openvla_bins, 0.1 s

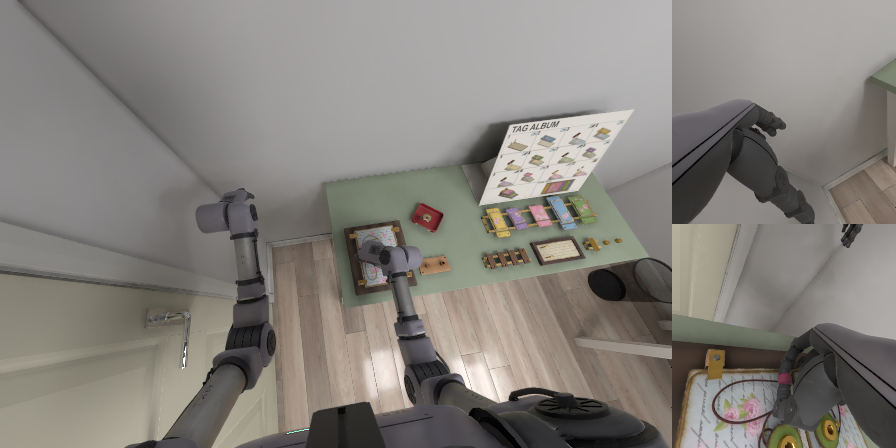R 116 144 882, 0 37 93, -90 -41 16, 2, tips 15 33 108, 22 56 109, 5 45 63, -12 42 56, -28 39 51. L -301 -43 778, 0 36 93, 15 92 -36, 96, tips 15 12 123, 26 -105 124, 5 -106 125, -16 -106 122, -40 -102 103. Base. Camera 905, 0 -36 -93

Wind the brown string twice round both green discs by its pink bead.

126 110 134 128 128 128 0 128 128 128 128 128 128 128 128 128 128 128 128 128 128 128 128 128 128 128 128 128 255 128 128 128 128 128 128 128 128 128 128 128 128 128 128 128 128 128 128
